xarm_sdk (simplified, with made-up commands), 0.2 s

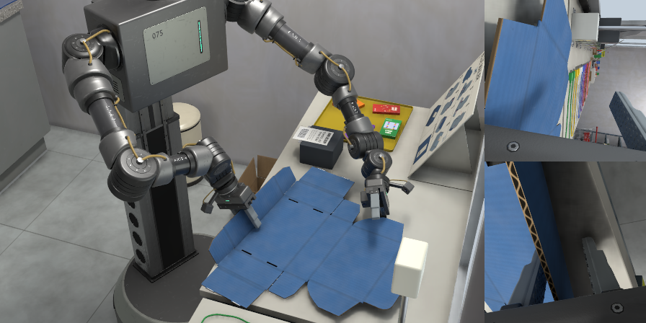R 461 -45 25, 38 26 -89, -88 -19 -43, 36. L 753 152 74, 65 -72 -24, -3 -34 94, 100. Base. Camera 1507 -934 1252, -62 51 -59, 66 75 -4
right.set_servo_cartesian([461.0, -45.2, 24.7, -154.2, 8.8, -73.6])
right.set_gripper_position(281)
left.set_servo_cartesian([752.8, 151.8, 74.5, 104.4, -13.8, 38.5])
left.set_gripper_position(773)
base.move(0.0, 0.0, 0.0)

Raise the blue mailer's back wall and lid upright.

right.set_servo_cartesian([464.7, -47.5, 27.8, -159.5, 10.0, -74.3])
right.set_gripper_position(385)
left.set_servo_cartesian([753.0, 152.1, 74.5, 104.4, -13.8, 38.5])
left.set_gripper_position(772)
